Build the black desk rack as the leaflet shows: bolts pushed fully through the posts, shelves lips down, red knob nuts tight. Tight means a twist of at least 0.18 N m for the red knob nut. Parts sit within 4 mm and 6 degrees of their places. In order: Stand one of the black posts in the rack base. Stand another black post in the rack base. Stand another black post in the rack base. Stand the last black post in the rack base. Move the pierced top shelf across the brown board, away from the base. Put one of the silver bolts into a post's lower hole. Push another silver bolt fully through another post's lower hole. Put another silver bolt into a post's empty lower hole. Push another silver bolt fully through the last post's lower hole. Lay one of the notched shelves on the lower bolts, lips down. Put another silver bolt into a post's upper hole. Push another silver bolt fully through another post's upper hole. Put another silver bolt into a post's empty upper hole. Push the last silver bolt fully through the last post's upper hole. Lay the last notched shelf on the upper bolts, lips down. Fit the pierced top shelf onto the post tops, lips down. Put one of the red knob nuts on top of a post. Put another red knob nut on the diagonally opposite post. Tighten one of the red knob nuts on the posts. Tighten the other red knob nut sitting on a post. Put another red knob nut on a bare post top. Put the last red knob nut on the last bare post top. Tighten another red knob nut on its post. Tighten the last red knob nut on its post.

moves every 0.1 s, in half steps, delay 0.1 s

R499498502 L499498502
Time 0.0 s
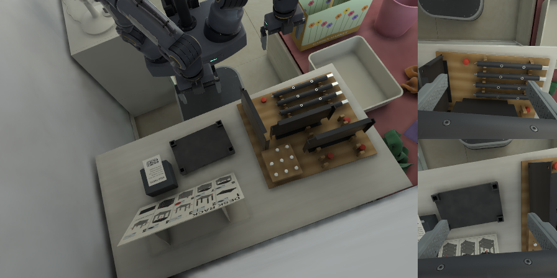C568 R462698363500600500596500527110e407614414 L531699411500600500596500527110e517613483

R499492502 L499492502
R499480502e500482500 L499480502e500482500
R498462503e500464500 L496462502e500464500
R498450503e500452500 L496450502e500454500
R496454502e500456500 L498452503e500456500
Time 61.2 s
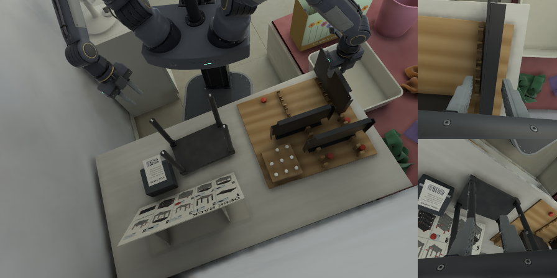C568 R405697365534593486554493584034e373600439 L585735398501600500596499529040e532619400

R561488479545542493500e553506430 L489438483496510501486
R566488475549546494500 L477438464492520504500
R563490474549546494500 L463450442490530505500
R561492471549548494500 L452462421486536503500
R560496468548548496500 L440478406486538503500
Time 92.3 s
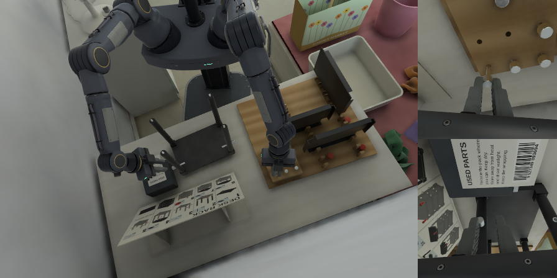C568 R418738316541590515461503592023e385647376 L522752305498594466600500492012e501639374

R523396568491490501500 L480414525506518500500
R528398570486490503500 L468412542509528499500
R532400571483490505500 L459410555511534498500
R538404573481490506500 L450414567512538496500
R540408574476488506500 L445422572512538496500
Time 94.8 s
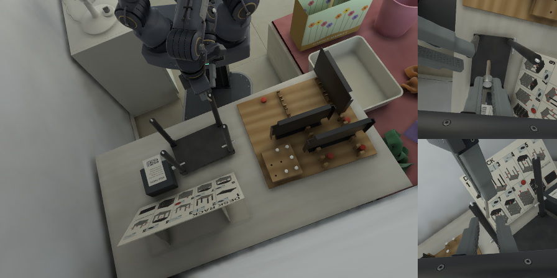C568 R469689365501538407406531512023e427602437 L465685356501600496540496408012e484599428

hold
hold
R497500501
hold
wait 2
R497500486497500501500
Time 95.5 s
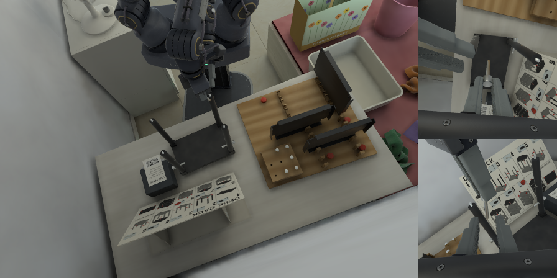C568 R468689365501538407406531512023e427602437 L465685356501600496540496408012e484599428

R496500471497502503500
R495502460497502503500
R495502460
R496502471497500501500
R497500480
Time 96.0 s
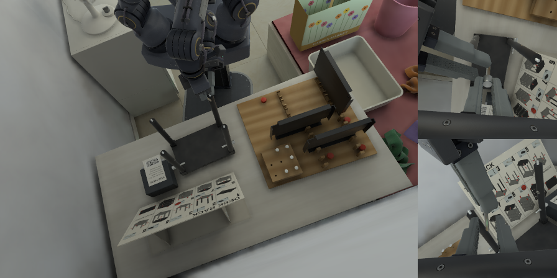C568 R467690358499536407405530512023e429604433 L465685355501600496540496408012e484599428

R499500491
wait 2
R499498504500500500478
hold
R499500502
hold
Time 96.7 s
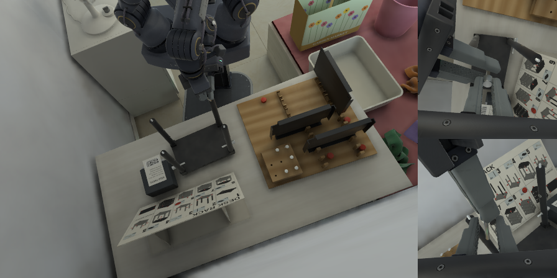C568 R467690355499535407405529512023e429604432 L465685356501600496540496408012e484599429

hold
hold
R497498501
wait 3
L501500503501500498514
hold
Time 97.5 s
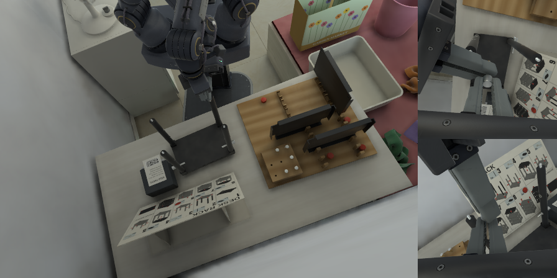C568 R467690355499535406405529512005e429605432 L465685356500600496540496408012e484599428

hold
L501498503500500500500
hold
hold
L496492501
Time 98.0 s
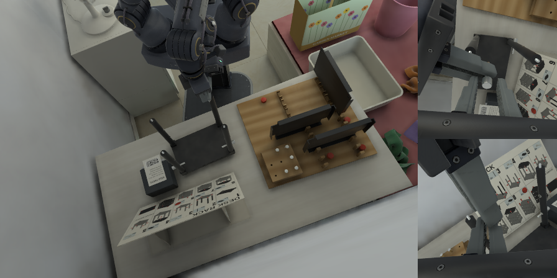C568 R467690354499535407405529512005e429605432 L465685356501600497540497408026e484599428

L492476499500498500500
R496500501503500499500 L498470495500492500500
R487500495508502496500 L512476490500486500500
R468504482515508493500 L535500481500480500500
R446508466526512486500 L559530472500474500500
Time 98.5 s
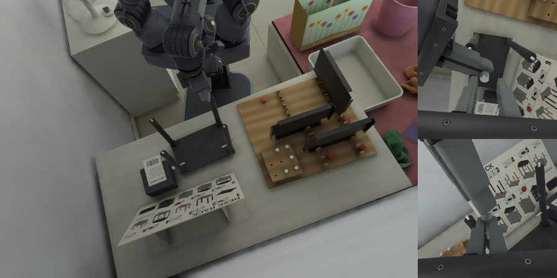C568 R466690354499538407406530513005e428604431 L466680354501600497545497411026e485599428

R425512454535516481500 L577554468500470500500e494512464
R407514445543518475500 L584568468501472498500
R399516445542518471500 L583576470501474498500
R396518446541518470500 L585582469500474500500
R399520451534516470500 L583584470500476500500
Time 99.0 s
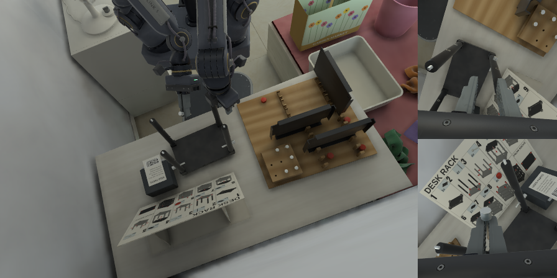C568 R446694342497565424416539537005e407601424 L484694346502600498565497424026e484602418

R402522454530514468500 L582584472500476500500
R403530461527514467500 L578584473500476500500
R401538467525514466500 L578588471500476500500e513550422
R411550477524512468500 L572588471499478502500e515554423
R416566485523512466500 L573594473499476502500
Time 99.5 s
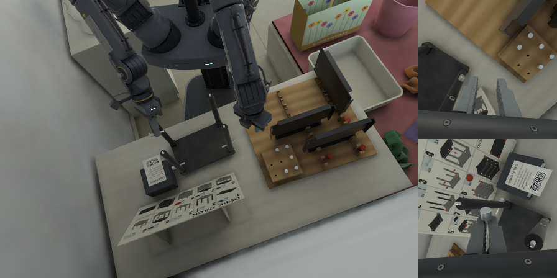C568 R421701330509582444435547559005e384605416 L505717337502600499580498440026e487612399

R436582494523512466500 L566594477499478502500
R451598501521510465500 L562594482500482500500
R469608508520510469500 L554588485499484502500
R490610516516510472500 L540572489499488502500
R508598520513508477500 L527548497499492502500
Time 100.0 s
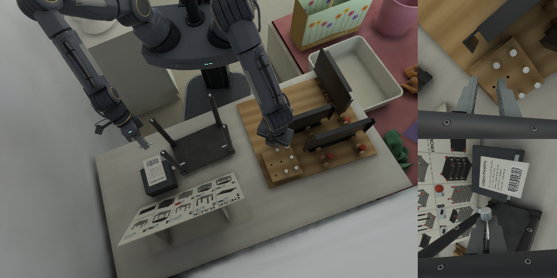C568 R406724328531586459456551574005e360621404 L522742331500600500590500456026e495628381

R514584520509506482500 L513522500
R514556515506502489500
R507526509
hold
hold
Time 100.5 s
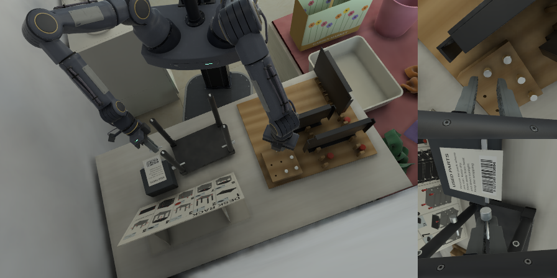C568 R408742331541584464466550580005e352636396 L526748330500600500591501459026e498633378

hold
hold
L499516502
L501532503
L501546503
L501544503
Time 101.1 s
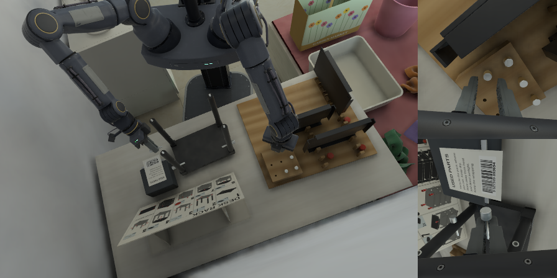C568 R408742331540584464466550580005e352635396 L526752330500600500591500459026e499635376

L499534502498500499500e495528485
L499522502e493522489
L500510500e496512494
Le499506496
hold
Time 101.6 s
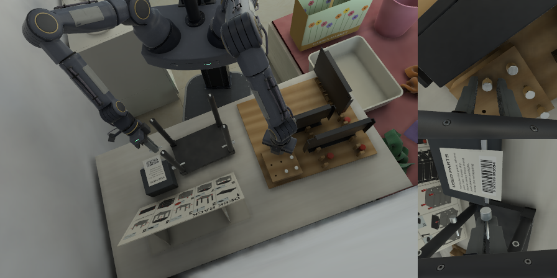C568 R408742331540584464466550580005e352636396 L526759330500600500591500459026e499640373

L499498502500500500474
hold
hold
hold
hold
hold
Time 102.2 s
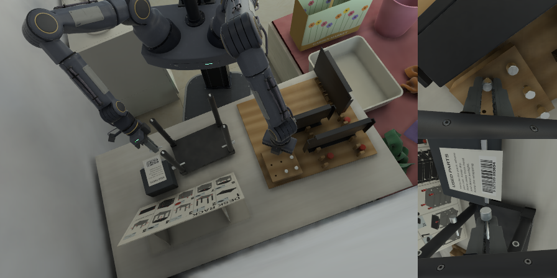C568 R408742331540584464466550580005e352636396 L526759330500600500591500459013e499641373

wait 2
L501480503
L499460502
L497440501499500504500
L494430504497500509500
L482424508490500522500
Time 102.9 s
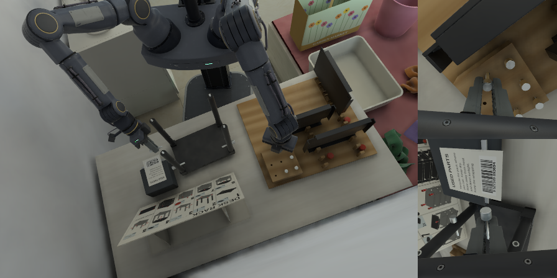C568 R408742331540584464466550580005e352635396 L526752330499600499591501459012e499636376

L468422518485500535500
L452428534480500550500
L438438548478502560500
L428450565476502566500e600468570
L421464578476502566500
